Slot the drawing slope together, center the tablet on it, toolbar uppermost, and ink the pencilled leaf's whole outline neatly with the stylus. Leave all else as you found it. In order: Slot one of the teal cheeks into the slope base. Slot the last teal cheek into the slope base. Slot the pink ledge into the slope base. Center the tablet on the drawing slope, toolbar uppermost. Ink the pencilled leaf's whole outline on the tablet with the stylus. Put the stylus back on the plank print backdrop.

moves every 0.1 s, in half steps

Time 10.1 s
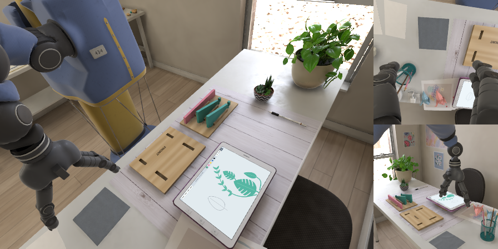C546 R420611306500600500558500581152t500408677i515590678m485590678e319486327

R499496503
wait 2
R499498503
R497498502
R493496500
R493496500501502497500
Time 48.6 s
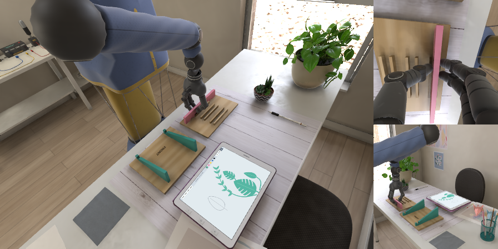C546 R492660430493600505422492562012t500482677i515517678m485517678e444527347

Rt500505500i500495500m500495500
Rt500502500i500495500m500495500
Rt500505497i500496498m500496498
Rt500516493i500489495m500489495
Rt500525487i500482491m500482491
Rt500527486i500480491m500480491
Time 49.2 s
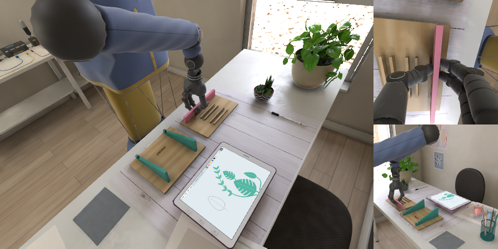C546 R492661430493600505422492563006t500485676i515514678m485514678e444527347

R499494503i500480491m500480491
R498474501
R492450493
R469430470e427452477
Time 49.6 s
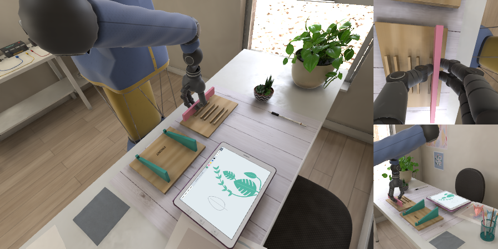C546 R491656429493600504422492563005t500485676i515514678m485513678e441524346

R445424444e390448464
R422446420e364468451
R409474407500500500500e354496446
R406492404e350510448
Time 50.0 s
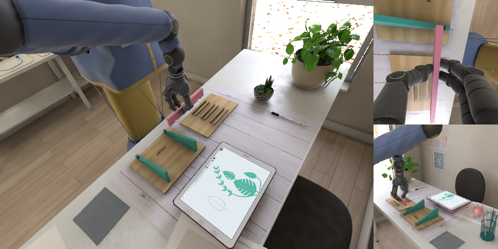C546 R473645411494600505422492562005t500485676i515514678m485514678e414516337

R403496403498500501500e342514454
R404498405e340520463
R403498403e336526472
R404498405497500499500e335532482
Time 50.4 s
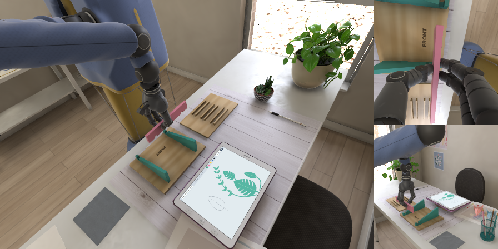C546 R453645390495600505422493562005t500485676i515514678m485513678e380520329

R408500408e343538491
R426508423e376540497
R448516445e417536499
R471524470
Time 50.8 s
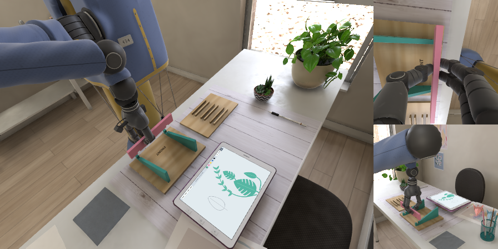C546 R438647375495600505422493562005t500485676i515514678m485513678e352528327

R492526491497500502500
R500518500
hold
hold
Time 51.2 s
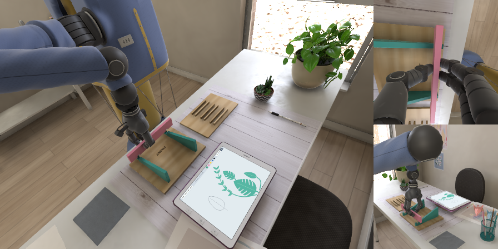C546 R438651374495600504422493563005t500485676i515514678m485513678e352530327

hold
R499498503
R499502503501500502500
R499504503504502502500
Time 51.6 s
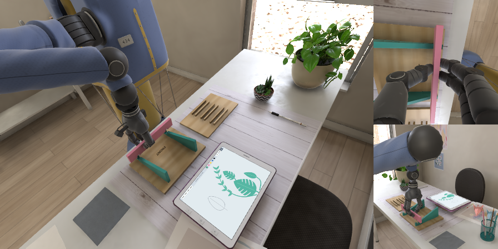C546 R438652375494600504422493563005t500485676i515514678m485513678e352530326

R499504503505502504500
R499504503
R499506503
R499508503
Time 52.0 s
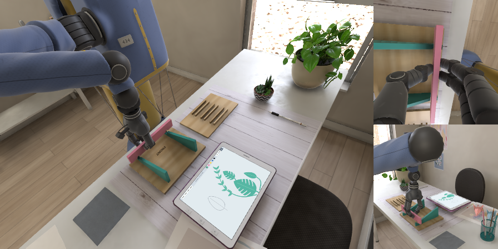C546 R438653375492600506423490563005t500485676i515514678m485513678e353531326

R499508503
R501508502
R501506502
R501504502
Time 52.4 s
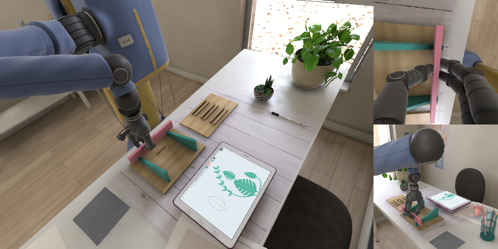C546 R438656374492600506423490563005t500485676i515514678m485513678e354533326

R499502503
R499500505
hold
R498500504
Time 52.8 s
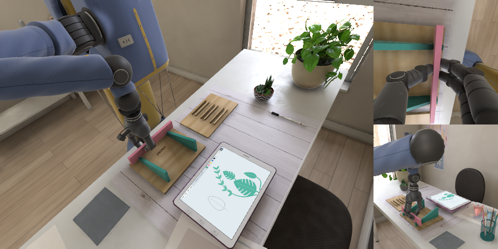C546 R437656375492600506423490563005t500485676i515514678m485513678e354533325

R498502501
R500504500
R501506502
R501506502
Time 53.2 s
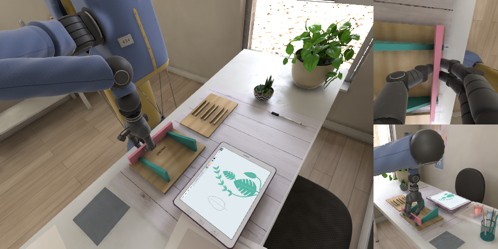C546 R438657375492600506423490563005t500486676i515514677m485514678e355534325

R499498503
R497498499
hold
hold
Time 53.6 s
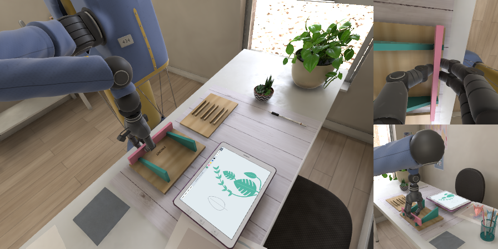C546 R437657374492600506423490563005t500486676i515514678m485514678e354534325

hold
hold
R498486501t500525487m500479490
R498472501
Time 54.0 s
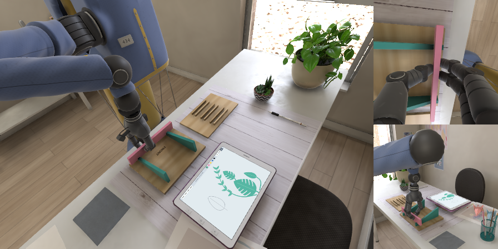C546 R437655374492600506423490563005t500486676i515514678m485514678e354534325

R499466503
R501470502
R501482502
hold
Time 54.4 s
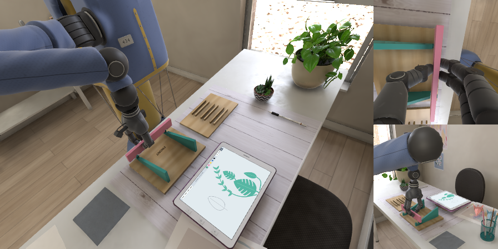C546 R437651374492600506423490563005t500486676i515514678m485514678e352531326

hold
hold
hold
R499500503502500499500
R499504503502500496500
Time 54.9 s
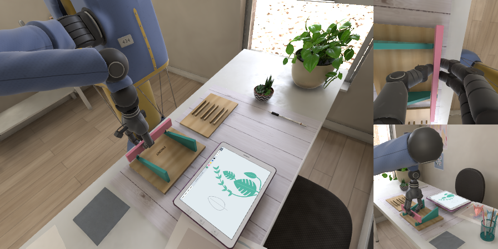C546 R437651374492600506423490563005t500486676i515514678m485514678e351532326

R499508503503500494500
R500508504503500494500
R500508504
R500508504
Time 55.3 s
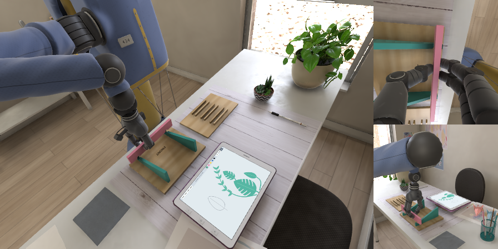C546 R437654374496600509423491563005t500486676i515514678m485514678e348535326

R501508502
R501508502
R501508502
R499506503e501500502
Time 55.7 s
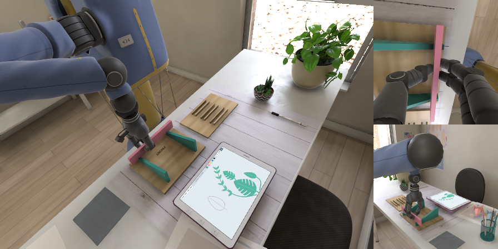C546 R438656374496600508423492563005t500486676i515514678m485514678e348536326

R499502503e496502500
R498500504e491506501
R498500504500498500500
R498500504
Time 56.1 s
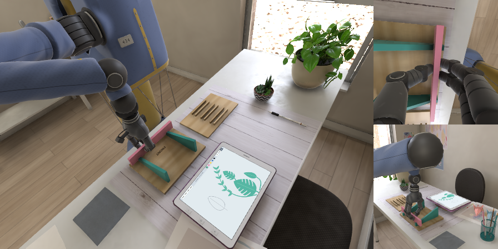C546 R437657374496600508422492562005t500486676i515514678m485513678e349536326

R499502503
R501504502
R501504502500502500500
R500504504
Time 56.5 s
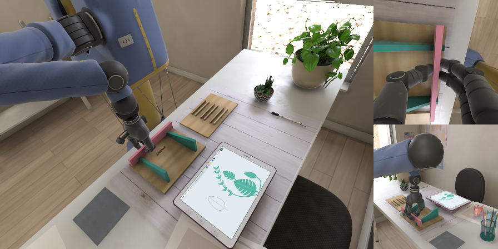C546 R437658374496600508423491563005t500486676i515514678m485513678e349536325

hold
R502500503
R502500503
R499502503
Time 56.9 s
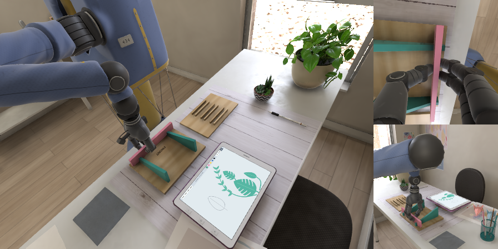C546 R437659375496600508423491563005t500486676i515514678m485513678e350537325

R498504501
R499504503
R499502503
hold
hold
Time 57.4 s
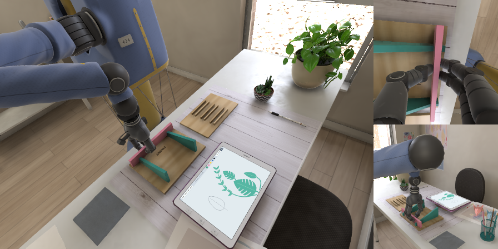C546 R437660374496600508422492563005t500486676i515514678m485514678e350538325

R499498503t500525488i500479490
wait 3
R499496503
hold
hold
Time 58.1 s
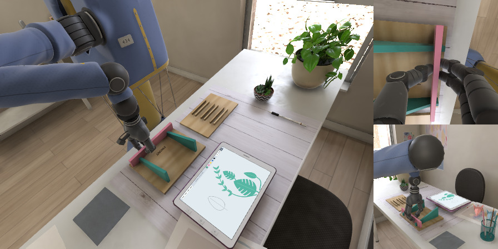C546 R437660374496600508422492563005t500485676i515514678m485513678e350538325

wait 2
R501498502t500514494i500488495m500488495
R501500502t500501500i500499500m500499500
R500500504t500499500i500501500m500501500
Rt500497500i500502500m500502500
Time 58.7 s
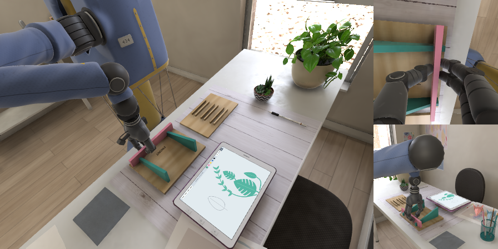C546 R437660374496600508423492563008t500484676i515515678m485515678e350538325

Rt500497500i500503500m500503500
R501500502t500493500i500507500m500507500
Rt500485500i500515500m500515500
hold
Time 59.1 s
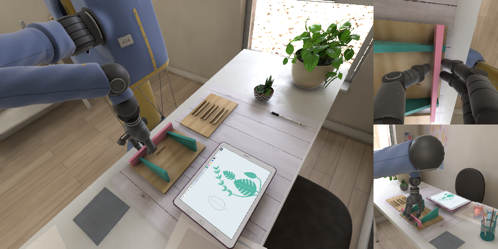C546 R437660374496600508423491563024t500475676i515523678m485522678e350538325

hold
hold
hold
hold
